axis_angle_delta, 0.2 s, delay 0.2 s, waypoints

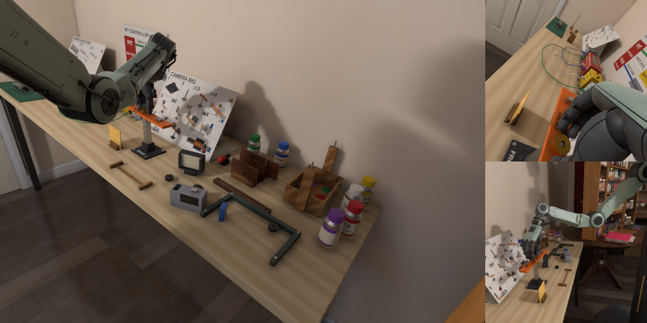R 223 686 990, 1 0 -100, -52 86 0, 38, tips 19 28 148, 31 85 150, 8 85 150, -13 49 80. Base. Camera 405 -323 1354, 18 85 -50, 98 -15 11

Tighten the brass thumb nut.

position: 0.0 0.0 0.0; rotation: -0.01 0.02 1.00 24.3; gripper: 2.7; thumb: 0.0 0.5 0.0; index: 0.0 -0.7 0.0; middle: 0.0 -0.7 0.0; ring: 0.0 0.0 -0.1
base: 0.0 0.0 0.0
